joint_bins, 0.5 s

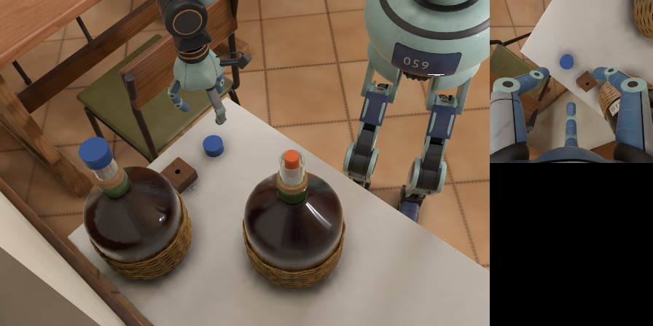R joints 47 39 88 8 48 -43, 362 -410 190, -1 1 -100, 99 -16 -1, 77, tips 0 -47 147, 41 23 146, -41 23 147. Torso joints 265. Base. Camera 939 -53 980, -49 -25 -84, -32 94 -9

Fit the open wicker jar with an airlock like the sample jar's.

130 168 121 133 97 127 139 128 128 128 128 128 128 128 128 128 128 128 128 128
